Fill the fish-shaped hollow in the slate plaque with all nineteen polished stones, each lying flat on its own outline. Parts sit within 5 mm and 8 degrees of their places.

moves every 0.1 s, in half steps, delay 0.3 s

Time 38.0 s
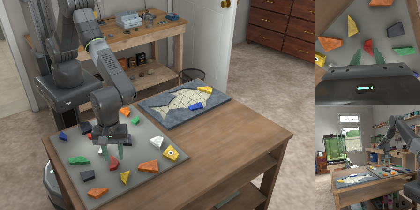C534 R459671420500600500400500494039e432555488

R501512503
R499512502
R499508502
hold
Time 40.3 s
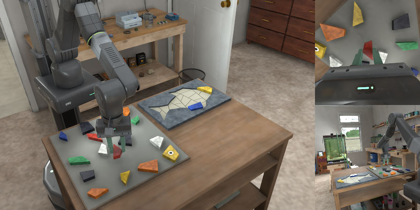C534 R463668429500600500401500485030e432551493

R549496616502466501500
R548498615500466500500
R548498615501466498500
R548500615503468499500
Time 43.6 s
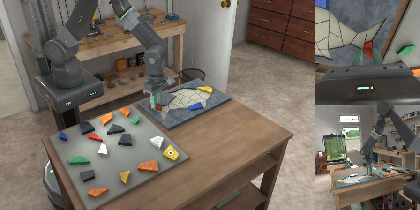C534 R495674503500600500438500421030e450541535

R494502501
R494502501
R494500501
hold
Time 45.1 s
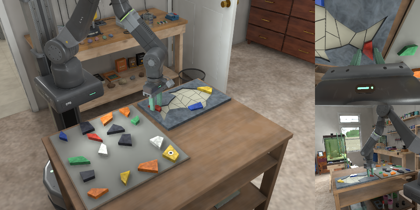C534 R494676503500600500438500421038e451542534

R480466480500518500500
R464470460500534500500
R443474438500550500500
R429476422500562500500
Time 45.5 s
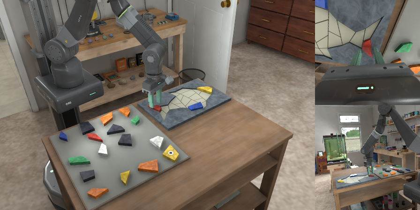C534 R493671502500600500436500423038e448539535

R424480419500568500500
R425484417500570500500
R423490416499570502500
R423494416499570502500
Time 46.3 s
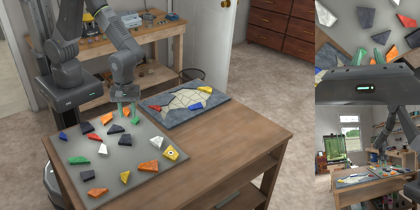C534 R464664470500600501400500506038e431534519

R424498419500568500500
R425502417500570500500
R425506417499570502500
R427506418499568502500
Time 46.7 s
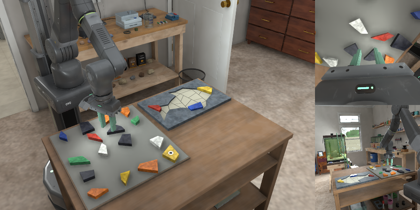C534 R448664451500600500417500556038e424536509

R427508421499566502500
R439510433499556502500
R456512453499540502500
R477508473497524501500
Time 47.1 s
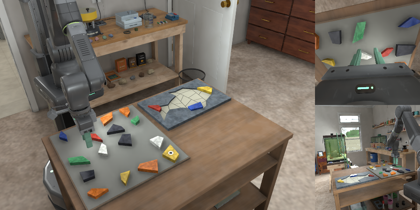C534 R430666430500600501462499592038e416541494

R491504492
hold
R501498503500500500500
hold
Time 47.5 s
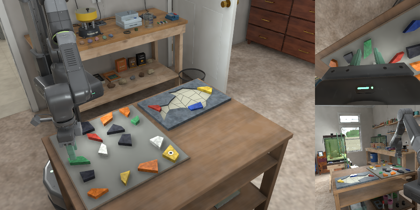C534 R423668423500600500482500598038e413545489

hold
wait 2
R502498504
hold
R502498504
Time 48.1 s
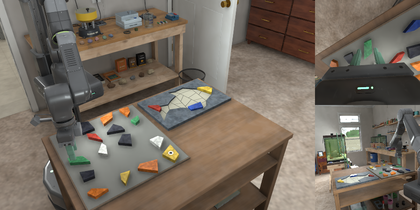C534 R423668423500600500482500598038e413545489

hold
hold
R499512502
R499526502500498500500
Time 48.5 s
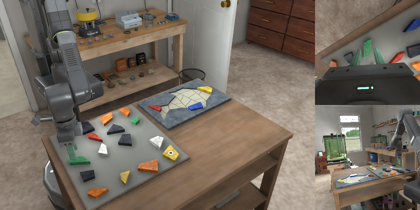C534 R424668424500600500482500598038e413544489

R499528502
R499522502
R499518502
R501516503
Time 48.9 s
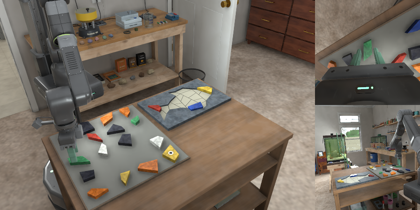C534 R424672423500600500481499598038e414547487

R501510503
hold
hold
hold
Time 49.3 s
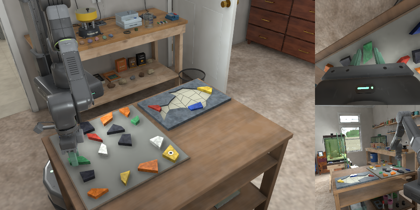C534 R424676424500600500481500598038e415549485

R499498502498500499462
hold
hold
hold
hold
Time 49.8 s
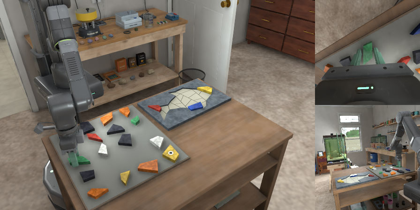C534 R424676423500600500481500598038e415548485

hold
R501494503
R501488503
R501480503
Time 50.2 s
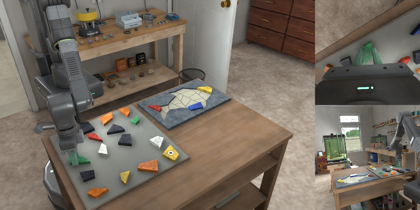C534 R424676423500600500481500598028e415548485

R499474502
R507472511
R521476527500498500500
R542480550500494500500
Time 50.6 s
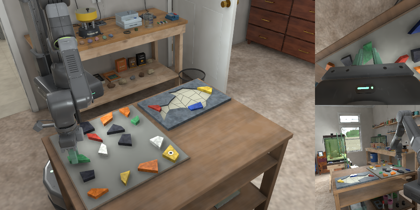C534 R424673424500600500481500598028e414547486

R564482574500490500500
R579482593500488500500
R586486600500488500500
R587488602501488498500
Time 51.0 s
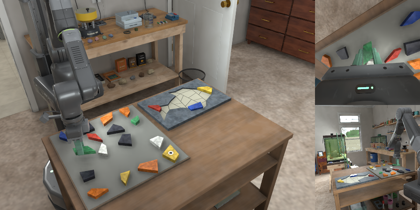C534 R432668433500600500477500597028e418541495

R587490602501488498500
R586492600501488498500
R588496601502488501500
R588498601500488500500
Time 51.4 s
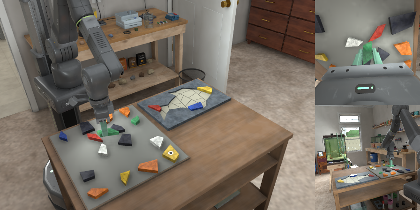C534 R449666452500600499469501595028e424537506

R588498601501488498500
R585498601501488498500
R586498600501488498500
R588500601501488498500
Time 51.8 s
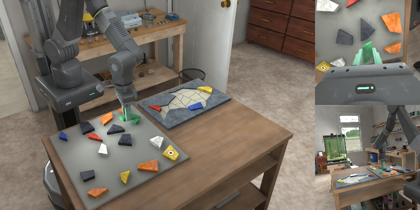C534 R471665477500600499460500591028e434534522

R588500601501488498500
R588500601501488498500
R586502600501488498500
R586506600500488500500
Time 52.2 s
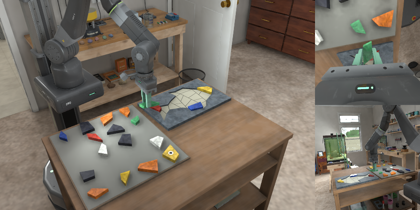C534 R490666499500600499451501587028e442535534

R588508601500488500500
R587508598501488498500
R583510593501488498500
R568512579503490499500
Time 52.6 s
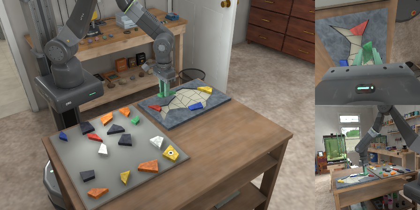C534 R506667518500600499445501583028e449538543

R549512557501492498500
R526510533
R509508513
hold
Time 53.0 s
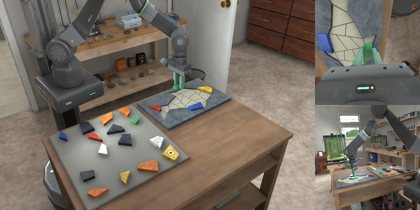C534 R523669537500600500438500579028e458545554

R498500499
hold
hold
hold
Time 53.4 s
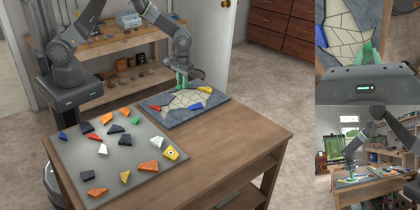C534 R526671539501600500437501578028e461548556

hold
R496498500
R495498497
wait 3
R497500501
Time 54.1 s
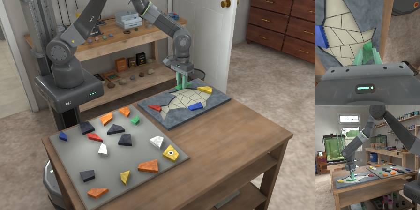C534 R525671539501600500437501578028e461548556

R494504501
R494508501
R497510501
R500508500
R500508500
R497508501
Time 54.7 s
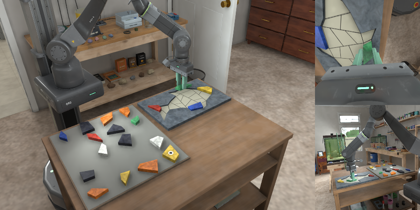C534 R525672539501600500437501578028e461548556

R497508501
R497506501
hold
R496502502
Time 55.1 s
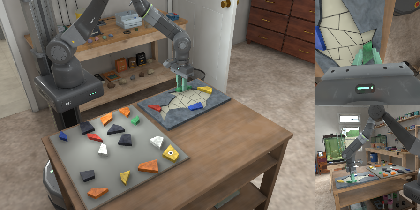C534 R525675539501600500437501578028e463550556

hold
R498500503
hold
R497498501
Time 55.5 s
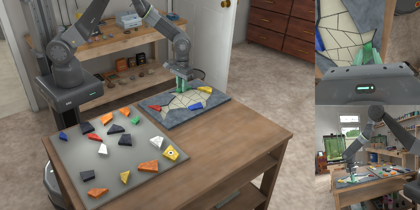C534 R525676539501600500437501578028e463550556

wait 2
R497498501500500500540
R497498501500500500540
R498498499500500500540
R498498499500500500540
R497498501500500500531
hold
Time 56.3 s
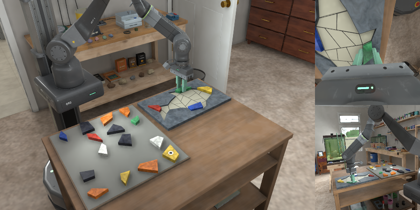C534 R525676540500600500437501578028e463550556

R497494501
R498478499
R492464495
R476458485500502500500
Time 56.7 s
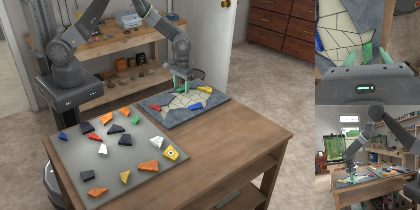C534 R525676540500600500437500578068e463550556

R453460470500506500500
R425464450500508500500
R404472435500510500500
R396482429500512500500
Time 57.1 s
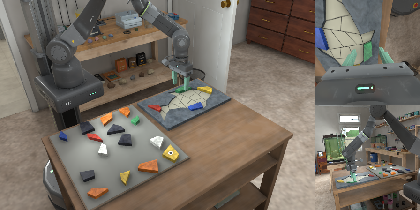C534 R522669537500600500438501579069e457544554

R392492427500512500500
R392496427500510500500
R392498427501510503500
R392500427501512503500
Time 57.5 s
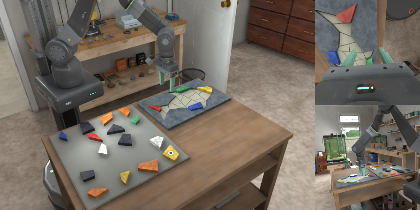C534 R502664523501600500445500583069e444535547

R392504427499512502500
R396508429500510500500
R409510438500510500500
R432514454499508502500
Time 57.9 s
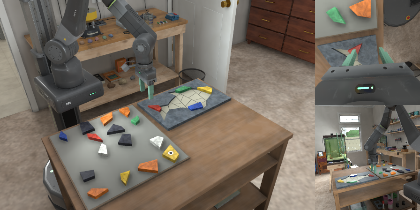C534 R481664509500600501451499587069e436531540

R459514472
R481508488
R495502497
hold
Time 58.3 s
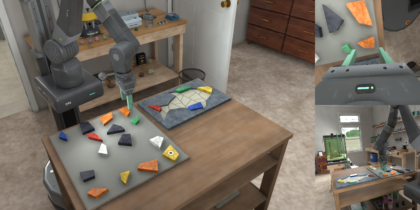C534 R462667496500600501457499590069e429529532

hold
hold
hold
R499500502
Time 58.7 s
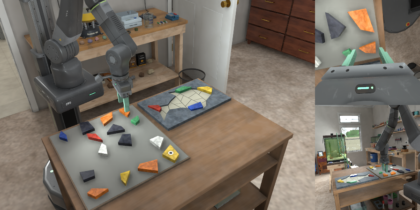C534 R460668495500600500457499590069e430529530

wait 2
R502512501498502499500
R503526499
R500528500
R497524501
R499520502
R499516502
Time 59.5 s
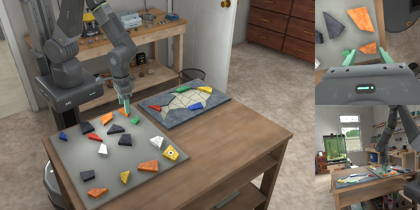C534 R461672495500600500458500591069e433532529

R500508500
hold
R497498501
hold
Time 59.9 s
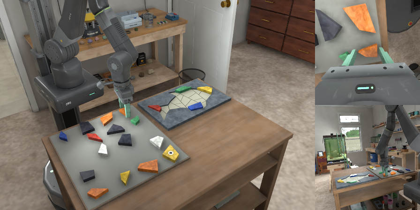C534 R461676495500600500458500591069e436534527

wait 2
R499500502500500500460
R499500502500500500460
R498498499500500500460
R498498499501500498460
R499498502501500498490
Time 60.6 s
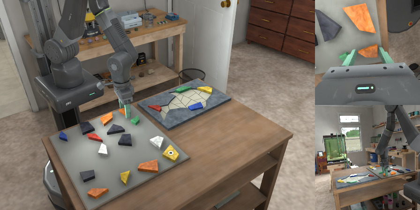C534 R461676495500600500458500591069e436534527

R499498502500500500490
R497496501500500500490
R497490501
R497480501
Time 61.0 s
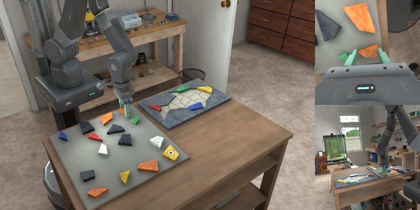C534 R461676495500600500458500591060e436534527

R499472502
R508468503
R526464504500502500500
R552468507500506500500
